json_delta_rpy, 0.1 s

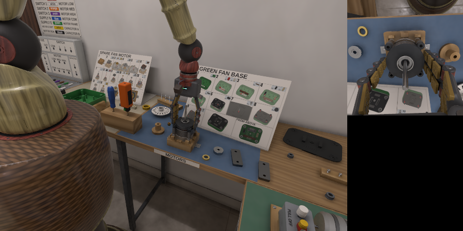R 383 -329 105, 0 1 -100, 10 99 1, 78. Base. Camera -242 -489 484, 83 28 -48, 33 -94 3

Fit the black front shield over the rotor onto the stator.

{"arm": {"position": {"x": 0.1, "y": 0.1, "z": -1.9}, "grip": 0.52}}
